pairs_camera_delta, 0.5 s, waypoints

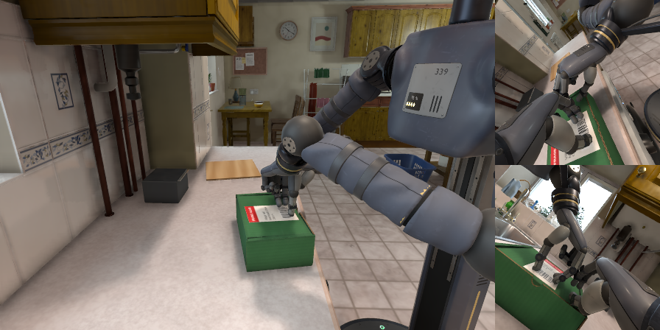R 87 69 729, -64 77 5, -71 -56 -42, 11, tips 16 35 123, 23 59 125, 7 62 125, -10 41 66, -22 39 60. L 89 94 668, 0 94 35, 22 34 -91, 30, tips 21 -19 126, 23 -65 126, 6 -62 125, -10 -40 66, -21 -39 60. Base. Camera 1305, -1 -95 -32

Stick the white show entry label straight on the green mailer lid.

R: position x=-1 y=+6 z=+1 rotation rx=+0.4 ry=+0.0 rz=-0.6 grip=+23 thumb thumb_x=-1 thumb_y=-21 thumb_z=+3 index index_x=+1 index_y=+4 index_z=+1 middle middle_x=+0 middle_y=+0 middle_z=+0 ring ring_x=+0 ring_y=+0 ring_z=+0 little little_x=+0 little_y=+0 little_z=+0 | L: position x=-62 y=+6 z=-3 rotation rx=+0.4 ry=+0.2 rz=-0.2 grip=-17 thumb thumb_x=-5 thumb_y=-13 thumb_z=-2 index index_x=+0 index_y=-1 index_z=-1 middle middle_x=+0 middle_y=-4 middle_z=+1 ring ring_x=+0 ring_y=+0 ring_z=+0 little little_x=+0 little_y=+0 little_z=+0 | base forward=+0 left=+0 turn_left=+0.0
